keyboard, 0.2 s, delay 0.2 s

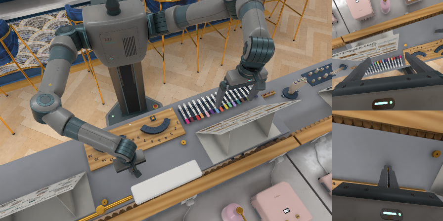R -148 1041 317, 0 100 0, -92 0 -40, 4. L 268 702 489, 0 100 0, -96 0 -27, 128. Base. Camera 1067, 1 85 53, 100 -1 0

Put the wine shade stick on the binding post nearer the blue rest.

R> a12 r26 w15 q1 x4 L> a13 f26 w17 x84
